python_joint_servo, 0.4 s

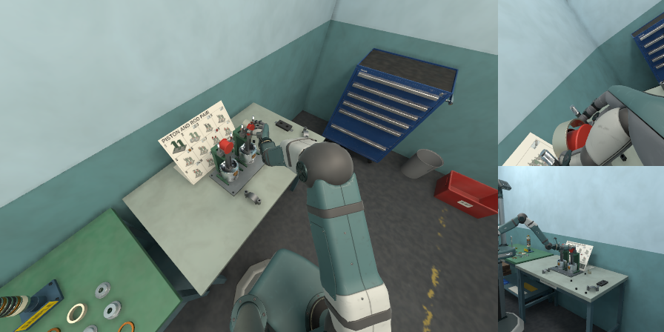R joints -53 50 95 -45 84, 484 623 282, -1 98 -19, 100 1 -1, 33, tips 15 14 124, 15 79 125, 6 45 63. Torso joints 701. Base. Head 40 55. Camera -5 220 841, 44 37 -82, 64 -77 0
arm.servo_j([-0.926, 0.867, 1.650, -0.789, 1.465])
arm.gripper.move(0.033)
arm.move_thumb(0.015, 0.014, 0.124)
arm.move_index(0.015, 0.079, 0.125)
arm.move_middle(0.006, 0.045, 0.063)
torso.move(0.701)
base.move(0.000, 0.000, 0.000)
head.move(0.699, 0.961)

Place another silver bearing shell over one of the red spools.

arm.servo_j([-0.927, 0.905, 1.639, -0.816, 1.465])
arm.gripper.move(0.018)
arm.move_thumb(0.016, 0.025, 0.123)
arm.move_index(0.016, 0.068, 0.124)
arm.move_middle(0.006, 0.044, 0.064)
